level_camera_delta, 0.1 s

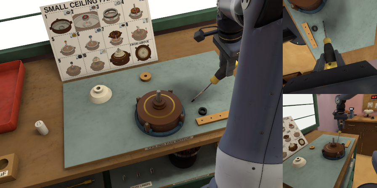R 228 518 571, 10 99 3, -24 0 97, 33. Base. Camera 674, -6 73 68, 100 8 0

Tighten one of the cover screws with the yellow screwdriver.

R480486495504500484498
